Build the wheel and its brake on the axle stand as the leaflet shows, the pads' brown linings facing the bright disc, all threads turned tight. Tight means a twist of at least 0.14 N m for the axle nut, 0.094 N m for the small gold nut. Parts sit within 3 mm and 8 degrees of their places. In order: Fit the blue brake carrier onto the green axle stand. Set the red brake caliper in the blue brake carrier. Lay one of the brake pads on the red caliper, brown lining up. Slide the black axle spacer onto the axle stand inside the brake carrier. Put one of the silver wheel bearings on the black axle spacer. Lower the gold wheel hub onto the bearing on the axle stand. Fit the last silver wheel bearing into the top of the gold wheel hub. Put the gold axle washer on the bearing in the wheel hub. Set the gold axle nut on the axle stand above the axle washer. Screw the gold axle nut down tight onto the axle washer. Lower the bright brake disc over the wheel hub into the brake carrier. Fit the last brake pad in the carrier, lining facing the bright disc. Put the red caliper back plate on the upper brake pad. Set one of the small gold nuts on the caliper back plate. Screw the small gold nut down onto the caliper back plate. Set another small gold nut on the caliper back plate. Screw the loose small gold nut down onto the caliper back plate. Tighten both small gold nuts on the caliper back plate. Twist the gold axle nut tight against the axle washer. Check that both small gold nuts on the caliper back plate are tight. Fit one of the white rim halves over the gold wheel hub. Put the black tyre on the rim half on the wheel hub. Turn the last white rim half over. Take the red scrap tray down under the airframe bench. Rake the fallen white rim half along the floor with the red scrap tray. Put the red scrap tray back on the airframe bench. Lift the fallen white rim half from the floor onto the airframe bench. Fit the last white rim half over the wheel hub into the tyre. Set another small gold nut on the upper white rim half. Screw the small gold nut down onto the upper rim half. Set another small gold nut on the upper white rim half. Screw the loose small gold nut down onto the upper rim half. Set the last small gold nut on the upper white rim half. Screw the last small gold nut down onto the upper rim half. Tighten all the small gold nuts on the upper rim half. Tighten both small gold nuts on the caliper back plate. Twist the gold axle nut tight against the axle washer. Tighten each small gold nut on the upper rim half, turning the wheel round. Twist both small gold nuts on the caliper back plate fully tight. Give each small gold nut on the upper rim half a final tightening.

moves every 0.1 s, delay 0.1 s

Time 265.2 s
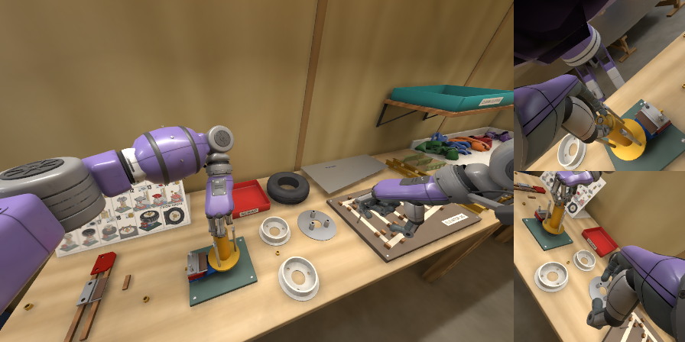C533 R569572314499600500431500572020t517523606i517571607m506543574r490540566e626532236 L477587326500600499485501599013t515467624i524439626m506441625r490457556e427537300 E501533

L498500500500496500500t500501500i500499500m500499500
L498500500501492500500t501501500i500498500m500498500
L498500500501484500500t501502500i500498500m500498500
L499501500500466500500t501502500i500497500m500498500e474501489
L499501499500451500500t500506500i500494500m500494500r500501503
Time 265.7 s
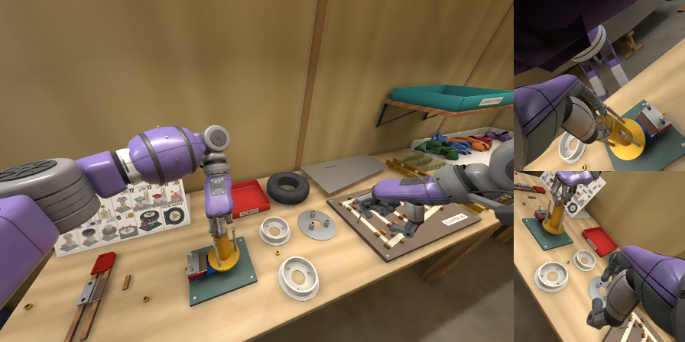C533 R569572314499600500431500572020t517523606i517571607m506543574r490540566e626532236 L476587326500600500474500596017t515469624i524437626m506438626r490457556e424537299 E501533

L499500499500444500500t500505500m500494500r500501505
L499500499500442499500t500503500i500497500m501495500r500501506e453500470
L500500499500441499500r500501506
L500499499500442499500r500501505
L500499499500446499500
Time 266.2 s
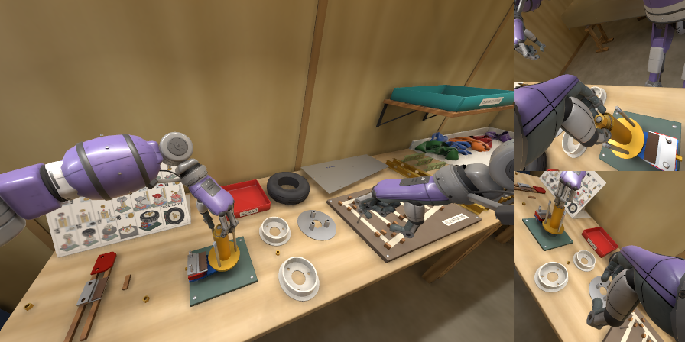C533 R569572314499600500431500572020t517523606i517571607m506543574r490540566e626532236 L476587326499600500406499535029t515475624i524431626m506431625r490459562e403537286 E501533

L500499499500448499500i500501500m500501500e475488475
L501499499500452499500r500500501
L501499499500455499500
L502500498500456499500e496510494
L501500499500452500500e503524501
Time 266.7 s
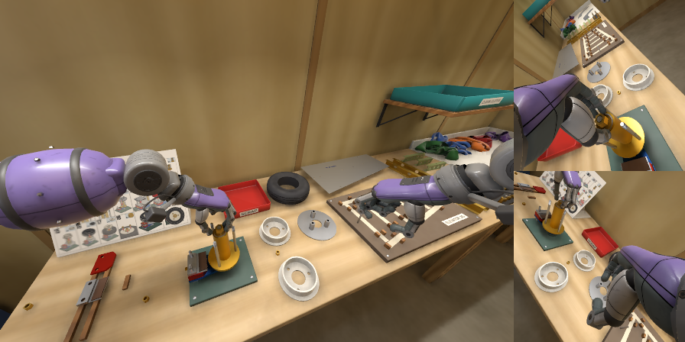C533 R569572314499600500431500572020t517523606i517571607m506543574r490540566e626532236 L476587325499600499414499449028t515475624i524432626m507432625r490459566e392533275 E501533

L501500500501448500500
L501499501501445500500
L501499501501449500500
L501499501501468500500
hold
